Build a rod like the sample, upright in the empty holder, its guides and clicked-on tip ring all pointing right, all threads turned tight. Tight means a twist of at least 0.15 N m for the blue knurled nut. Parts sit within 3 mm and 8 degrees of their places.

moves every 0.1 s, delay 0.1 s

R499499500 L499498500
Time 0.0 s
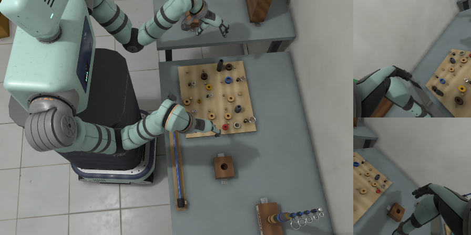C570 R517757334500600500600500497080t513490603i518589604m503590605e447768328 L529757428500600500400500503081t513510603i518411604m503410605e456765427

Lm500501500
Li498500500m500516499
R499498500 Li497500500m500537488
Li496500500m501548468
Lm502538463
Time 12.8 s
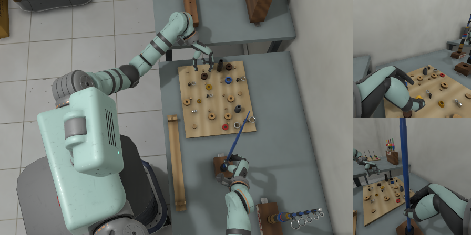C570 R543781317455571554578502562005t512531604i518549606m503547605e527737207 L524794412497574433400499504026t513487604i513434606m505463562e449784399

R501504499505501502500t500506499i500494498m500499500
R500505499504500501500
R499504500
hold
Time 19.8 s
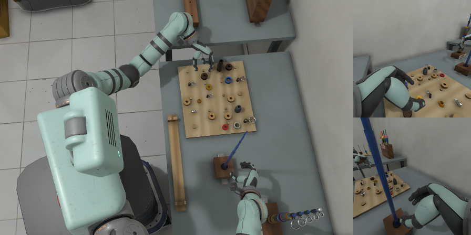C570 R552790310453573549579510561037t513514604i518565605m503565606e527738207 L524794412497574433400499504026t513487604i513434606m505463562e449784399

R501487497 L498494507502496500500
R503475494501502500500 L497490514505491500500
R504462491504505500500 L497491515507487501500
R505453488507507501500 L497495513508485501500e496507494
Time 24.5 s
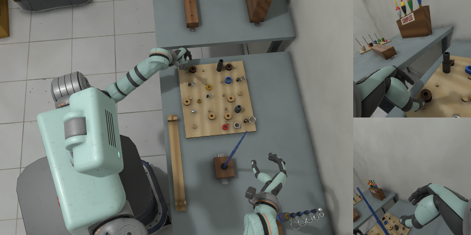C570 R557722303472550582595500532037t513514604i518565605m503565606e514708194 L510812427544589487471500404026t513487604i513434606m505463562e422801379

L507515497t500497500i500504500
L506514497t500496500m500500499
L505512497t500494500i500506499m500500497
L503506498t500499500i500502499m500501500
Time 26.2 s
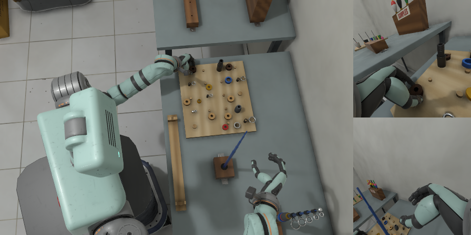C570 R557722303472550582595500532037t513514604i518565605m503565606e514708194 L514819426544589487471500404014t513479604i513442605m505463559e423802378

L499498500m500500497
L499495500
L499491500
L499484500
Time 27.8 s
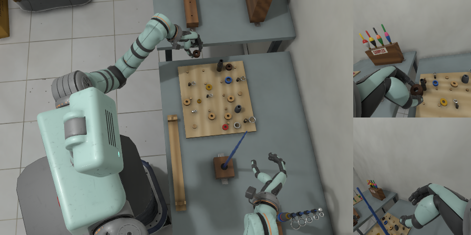C570 R557722303472550582595500532037t513514604i518565605m503565606e514708194 L516772419527589463419500442014t513479604i513442605m505463556e437786403

L503467488500518500500e514476521
L503468487499518500500e515476518
L504469486499519500500e515475517
L505469484500519500500e515475516
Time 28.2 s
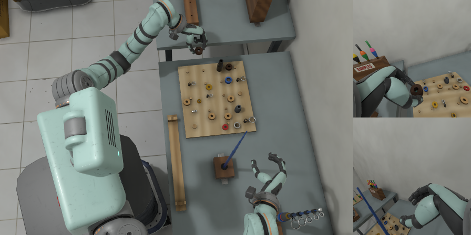C570 R557722303472550582595500532037t513514604i518565605m503565606e513708194 L517760414516589458407500463014t513479604i513442605m505463556e441778410

L505470482500519499500e516475513
L505470479499519499500e517475510
L506469476499517500500e519474507
L507466470500511500500e521474504
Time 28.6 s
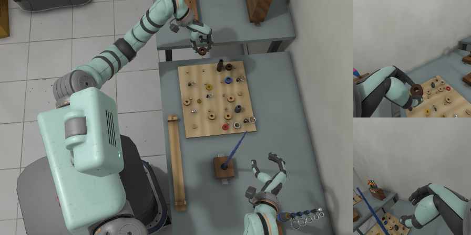C570 R557722303472550582595500532037t513514604i518565605m503565606e513708194 L520746404502589455400500494014t513479604i513442605m505463556e450763418

L509464463500505500500e522474502
L510465458e524475498
L511467456499500499500e525476494
L511469455e526476491
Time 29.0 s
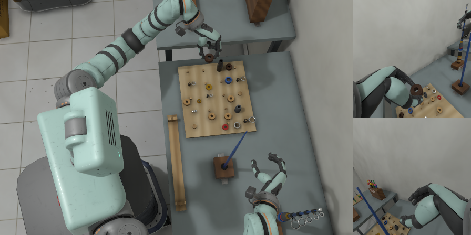C570 R557722303472550582595500532037t513514604i518565605m503565606e513708194 L525731387500589455400500499014t513479604i513442605m505463556e460751418

L510470455e528476488
L511471455e529475485
L511471455e528474482
L511471454e528473479
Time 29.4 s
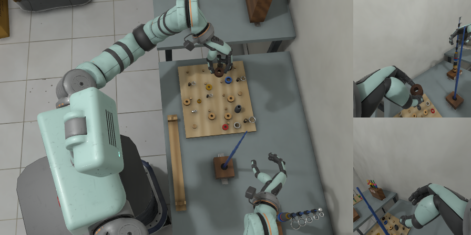C570 R557722303472550582595500532037t513514604i518565605m503565606e513708194 L531719367500589455400500499014t513479604i513442605m505463556e472739412

L510470454e527472476
L510471455e526472473
L511471455e524472470
L511471455e522472467
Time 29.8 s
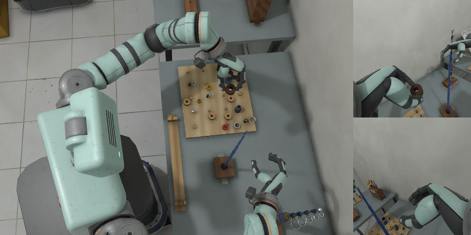C570 R557723303472550582595500532037t513514604i518565605m503565606e513708194 L537706347500589455400500499014t513479604i513442605m505463556e483725401

L510471455e519473465
L509478453e517478463
L508486453e515485463
L505494461e511493470
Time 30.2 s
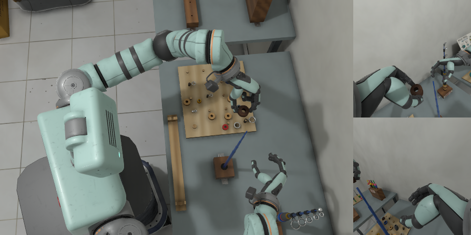C570 R557722303472550582595500532037t513514604i518565605m503565606e513708194 L542697326500589455400500499014t513479604i513442605m505463556e491714386

L502500473e507500480
L499501487
hold
hold
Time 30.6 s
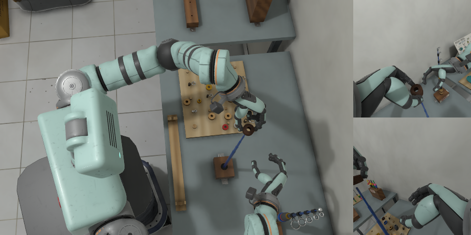C570 R557722303472550582595500532037t513514604i518565605m503565606e514708194 L543698318501589455400500498014t513479604i513442605m505463556e493714381

hold
hold
hold
L499510500
L499524500
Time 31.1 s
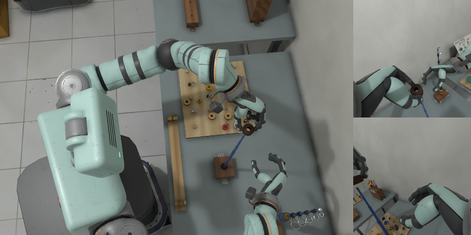C570 R557722303472550582595500532037t513514604i518565605m503565606e513708194 L543698318501589455400500499014t513479604i513442605m505463556e493715381

L498537501e500535505
L498546501e499544504
L498551501e496547504
L499553501e493548503
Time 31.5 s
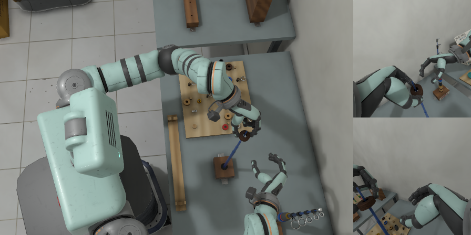C570 R557723303472550582595500532037t513514604i518565605m503565606e514708194 L543716318501589454400501498014t513479604i513442605m505463556e492733384

L499552501e490547501
L498552500e488546500
L498552500e485545498
L498552501e482544498
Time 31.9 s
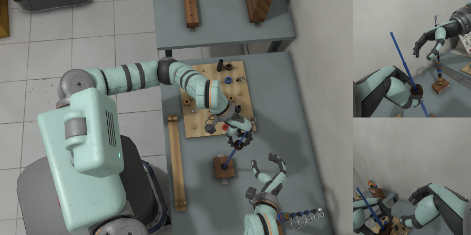C570 R557722303472550582595500532037t513514604i518565605m503565606e513708194 L543740318501589454400500498013t513479604i513443605m505463556e486753384

L498552501t500496499i500504499e480541497
L499552500t500499500i500502500e479539497
L499552500m500500501e477535497
L498553501i500501500e476532497
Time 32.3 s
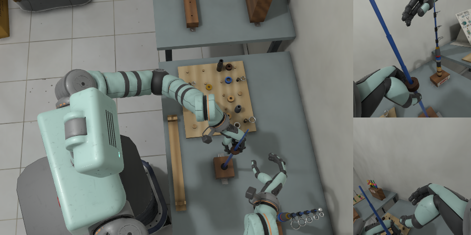C570 R557723303472550582595500532037t513514604i518565605m503565606e513708194 L543764318501589454400500499006t513474603i513447604m505463556e477771383

L498552501t500503501i500497501m500500504e476529497
L499552501
L499552501
L499551500m500500502
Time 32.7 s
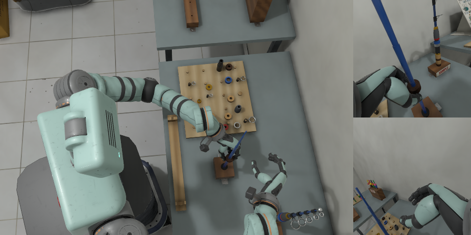C570 R557722303472550582595500532037t513514604i518565605m503565606e513708194 L543788318501589454400500499010t513477604i513444605m505464559e466782381

L498538500m500500502
L498517501
Lm500500502
hold
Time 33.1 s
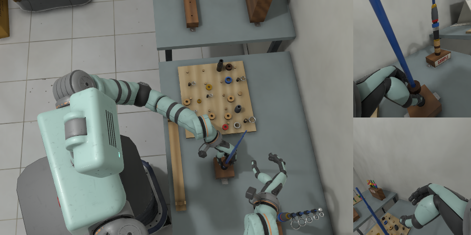C570 R557722303472550582595500532037t513514604i518565605m503565606e513708194 L543802318501589455400500499011t513477605i513444606m506464561e462786381

L499498500
hold
hold
hold
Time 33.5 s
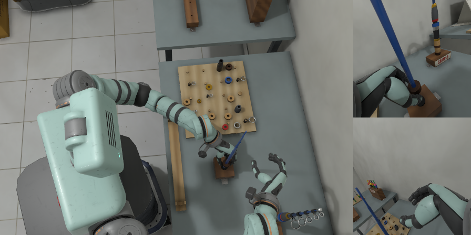C570 R557722303472550582595500532037t513514604i518565605m503565606e514708194 L543802318501589455400500499011t513477605i513444606m506464562e462786381

hold
L499506501
L499513501
L498515501
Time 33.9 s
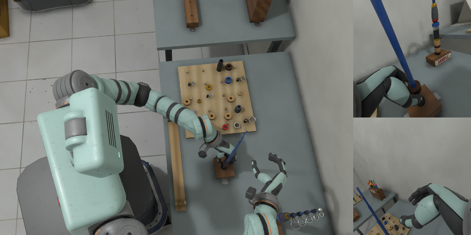C570 R557722303472550582595500532037t513514604i518565605m503565606e514708194 L543804318501589455400500499011t513477605i513444606m506464562e461787380

L498515500
L499512500
L499509501t500502500i500498500
L499505501t500503500i500497500
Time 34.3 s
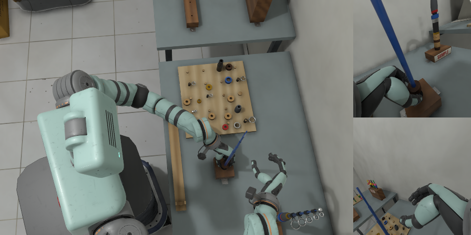C570 R557722303472550582595500532037t513514604i518565605m503565606e514708194 L543810318501589455400500499011t513477605i513444606m506464562e459788380

Lt500502500i500498500
L499499500t500507500i500494500
L499499500i499494500
Lt500506500
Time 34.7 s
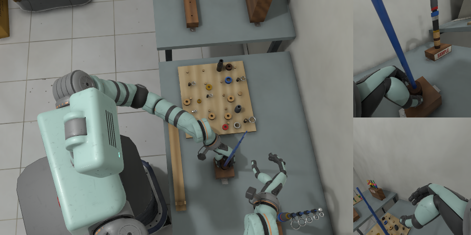C570 R557722303472550582595500532037t513514604i518565605m503565606e514708194 L543812318501589455400500499018t513482605i513440606m506464562e459788380

hold
hold
Li500499500
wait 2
L498497511t500501500i500499500
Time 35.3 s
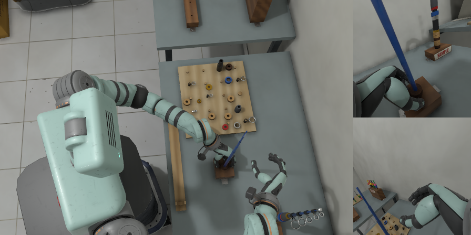C570 R557722303472550582595500532037t513514604i518565605m503565606e514708194 L543812318501589455400500499024t512486605i512435606m506464562e459788380

L498494524
L497489536499499500500
L495484545497499500500
L493481548496498500500
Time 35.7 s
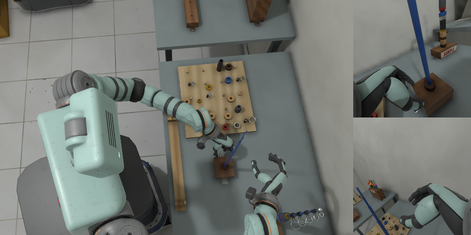C570 R557722303472550582595500532037t513514604i518565605m503565606e514708194 L542808333501588453400500497025t512487605i512435606m506464562e455787390

L491480548495497500500
L490479547494496500500
L490479547494496500500
L490480548495497500500
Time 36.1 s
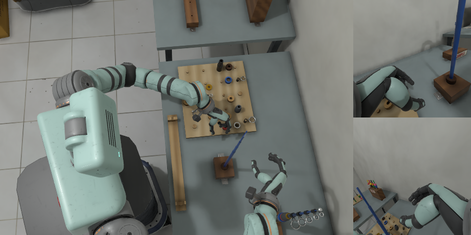C570 R557722303472550582595500532037t513514604i518565605m503565606e513708194 L538799354505584446400500492025t512487605i512435606m506464562e446782403

L491482548496498500500
L491490548
L491501546
L493519533
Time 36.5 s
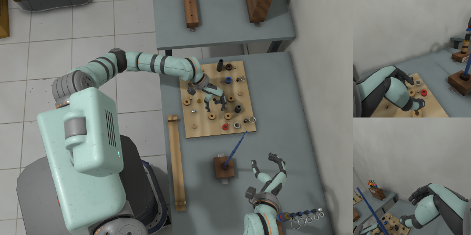C570 R557722303472550582595500532037t513514604i518565605m503565606e514708194 L534795374506582443401500490025t512487605i512435606m506464562e437776413

L495535519e488514491
L497534507
L499525499
L499512498
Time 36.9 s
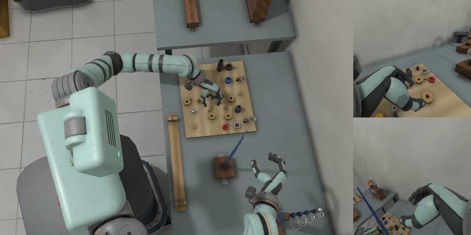C570 R557722303472550582595500532037t513514604i518565605m503565606e513708194 L532809379506582443400500490025t512487605i512435606m506464562e434782410

L499503499
hold
hold
L499504496
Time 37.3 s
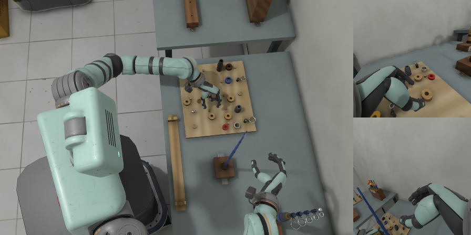C570 R557722303472550582595500532037t513514604i518565605m503565606e513708194 L532810379506582443401500490025t512487605i512435606m506464562e433782409

L500509492
L500513489
L500514488t500497500i500503500
L500512490t501496499i501505499
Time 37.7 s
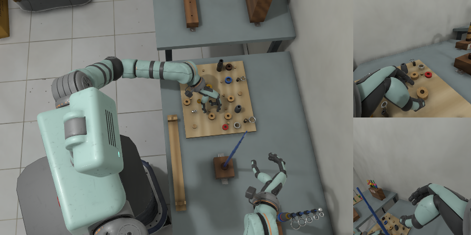C570 R557722303472550582595500532037t513514604i518565605m503565606e514708194 L533816374505582443400500490025t512487605i512435606m506464562e434785406

L500509492499500499500t500497500i500503500
L499505495t500497500i500504500
L499501498t500500501i500499500
hold
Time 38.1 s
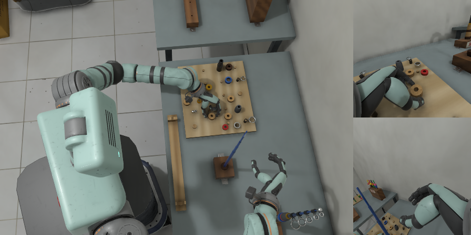C570 R557722303472550582595500532037t513514604i518565605m503565606e514708194 L533819372506581442400500490019t513483605i513439605m506464562e434787404

Lt500498500i500503500
Lt500494500i500505500
hold
Lt500497499i500502499
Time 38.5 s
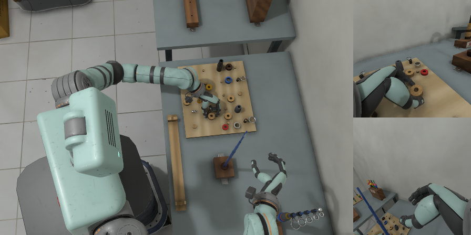C570 R557722303472550582595500532037t513514604i518565605m503565606e514708194 L533819372506581442400500490016t513481605i513442605m506464562e434787404

Lt500495499i501504499m500500498
hold
Lm500500497
hold
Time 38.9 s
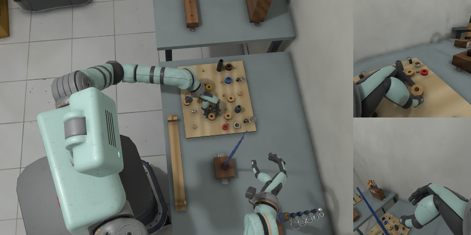C570 R557722303472550582595500532037t513514604i518565605m503565606e514708194 L533819372506581442400500490015t513480605i513442605m506464560e434787404

Lm500500498
Lm500500498
hold
L499498500
L499495500
L499491500
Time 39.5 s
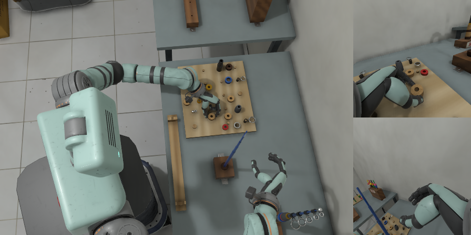C570 R557722303472550582595500532037t513514604i518565605m503565606e514708194 L533819372506581442401500490014t513480605i513442605m506464557e434786404

L499483500
L499475500
L500463499
L500453498500501500500
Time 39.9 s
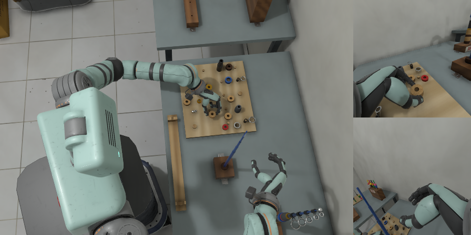C570 R557722303472550582595500532037t513514604i518565605m503565606e513708194 L533808372506582442401501490014t513480605i513442605m506464557e435783408

L499448497500502500500e513481514
L499446497500503500500e516479514
L500444496500503500500e518475515
L500444495500503500500e520472514
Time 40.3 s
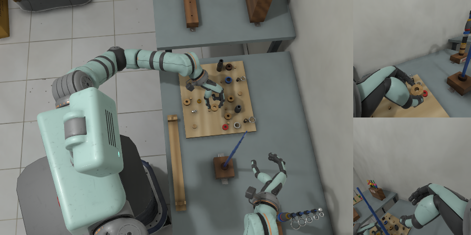C570 R557722303472550582595500532037t513514604i518565605m503565606e514708194 L533785371504582443400501493014t513480605i513442605m506464557e441773415

L501445493500503500500t501495499i500505499e521471512
L501445491499503500500t501494499m500500499e522470509
L501446488499502500500e523469507
L501446486500502500500e525467504
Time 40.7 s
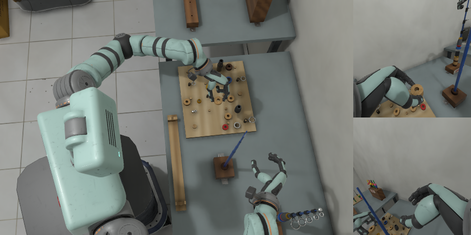C570 R557722303472550582595500532037t513514604i518565605m503565606e513708194 L534761367502582443400500497014t513479605i513442605m506464557e450759420

L502447483m500499499e526467501
L503448481e526466498
L503449478e527466494
L503450476
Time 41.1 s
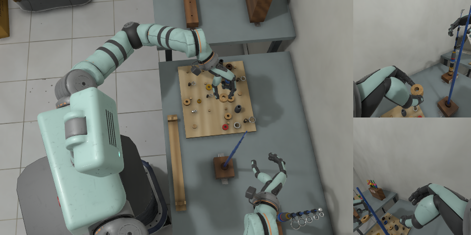C570 R557722303472550582595500532037t513514604i518565605m503565606e513708194 L536739358501582443400500498014t513479605i513442605m506463556e461744420

L504451474
L504452472
L504454470
L504455468
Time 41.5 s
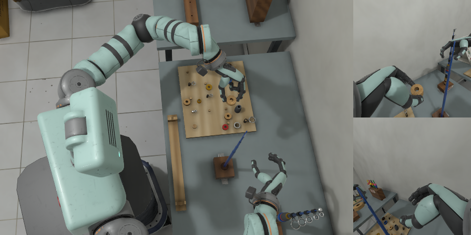C570 R557722303472550582595500532037t513514604i518565605m503565606e513708194 L538718346501582443400500498014t513479605i513442605m506463556e472727414

L505455468e523468474
L505457468
L504464463
L504472460
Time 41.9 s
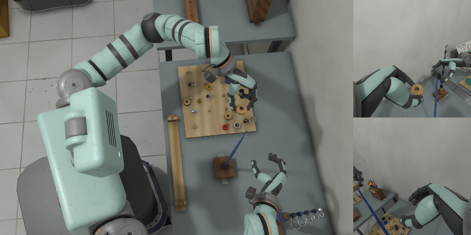C570 R557722303472550582595500532037t513514604i518565605m503565606e513708194 L542700331501582443400500498014t513479605i513442605m506463556e482711402

L502485465
L501497474
L500501487
Lt500496499i500504499
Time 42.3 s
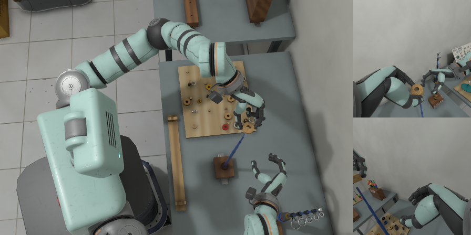C570 R557722303472550582595500532037t513514604i518565605m503565606e513708194 L543697319501582443400500498014t513479605i513442605m506463556e485707394

Lm500500501
hold
hold
hold
L498509500
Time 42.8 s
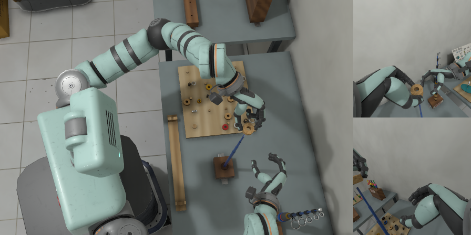C570 R557722303472550582595500532037t513514604i518565605m503565606e513708194 L543698319501582442400500498015t513480604i512442605m506463557e486707394

L498522501
L499535502e502531507
L499545501
L499550500
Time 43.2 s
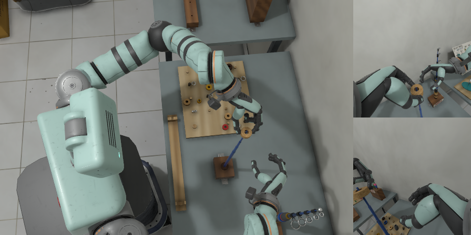C570 R557723303472550582595500532037t513514604i518565605m503565606e514708194 L543710319502582442400500498015t513480604i512442605m506463557e486718397

L498551500
L498551500
L498551501e493542503
L498551501e491543501
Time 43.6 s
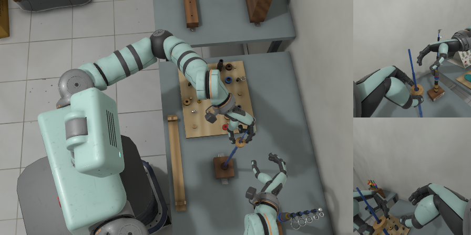C570 R557722303472550582595500532037t513514604i518565605m503565606e513708194 L543733319502582442400500498015t513480604i512442605m506463557e483735400

L499551501e490541500
L499551500
L499551501
L499551501
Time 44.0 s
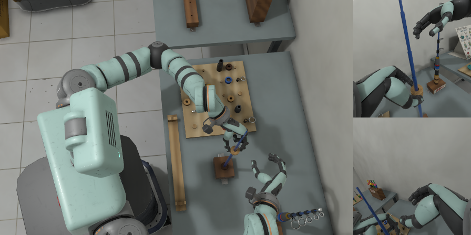C570 R557723303472550582595500532037t513514604i518565605m503565606e513708194 L543756319501582442400500498012t513478604i513444604m506463557e478753400

L498551500
L498551500
L499551500
L499551500
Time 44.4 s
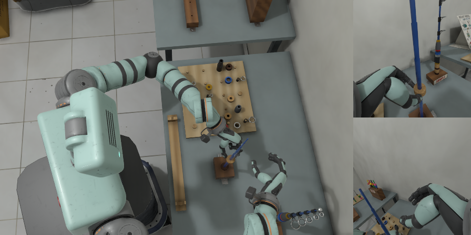C570 R557722303472550582595500532037t513514604i518565605m503565606e513708194 L543780319501582442400500498011t513477604i513444604m506463557e471767398

L499550500i501502500
L499546500t500499500
L499539501t500501501i500498501m500501506
L498527501t500499500i500499500m500501505
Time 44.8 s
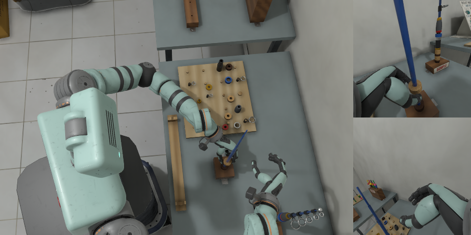C570 R557722303472550582595500532037t513514604i518565605m503565606e513708194 L543801319501582442400500498009t513476604i513446604m506463557e465777394

L499515500t500497500i500502500m500500502
L499506501t500500499i499500500m500500501
Lt500507501i500494501
Lt499511501i499490501
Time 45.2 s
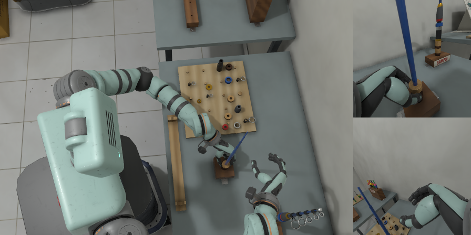C570 R557722303472550582595500532037t513514604i518565605m503565606e513708194 L543808319501582442400500498008t513475604i513445605m506464561e463779393

L499498500t500510501m499500501
Li500495500
hold
Lm500500501
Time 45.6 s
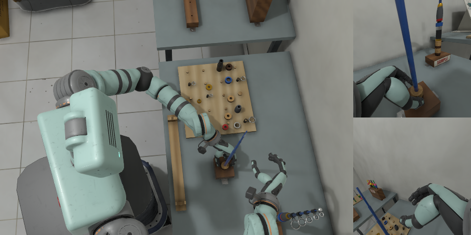C570 R557722303472550582595500532037t513514604i518565605m503565606e513708194 L543808319501582442400500498023t513485605i513436605m505464562e463779393

hold
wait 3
L499496513t500501500i500499500
L499493527
L500492539500497500500
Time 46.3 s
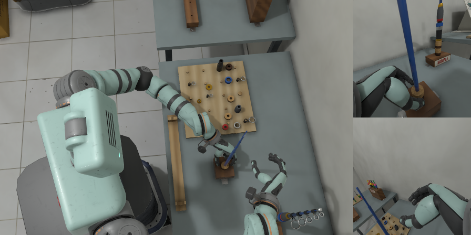C570 R557722303472550582595500532037t513514604i518565605m503565606e513708194 L543807322501582443400500498024t513486605i513435605m505464563e462777397

L500493547500493500500
L499494548500487500500
L500495546500483500500
L500496545500481500500
